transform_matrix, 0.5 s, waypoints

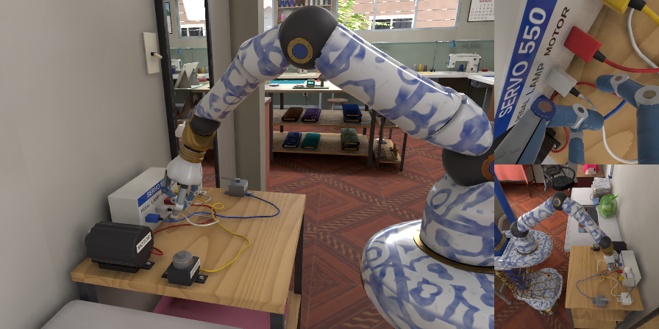R 686 -114 58, 40 5 -91, -91 1 -40, 42, tips 0 21 119, 29 16 146, -29 16 147. Base. Camera 298 601 448, 24 -91 -33, -97 -24 -3
matrix: 0.014 -0.915 0.404 0.686 -0.999 0.006 0.048 -0.114 -0.046 -0.405 -0.913 0.058; gripper: 0.042; thumb: 0.000 0.021 0.119; index: 0.029 0.016 0.146; middle: -0.029 0.016 0.147
base: 0.000 0.000 0.000

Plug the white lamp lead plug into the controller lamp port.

matrix: 0.014 -0.914 0.404 0.676 -0.999 0.006 0.048 -0.114 -0.046 -0.405 -0.913 0.063; gripper: 0.043; thumb: 0.000 0.022 0.119; index: 0.030 0.017 0.146; middle: -0.030 0.017 0.147
base: 0.000 0.001 0.000
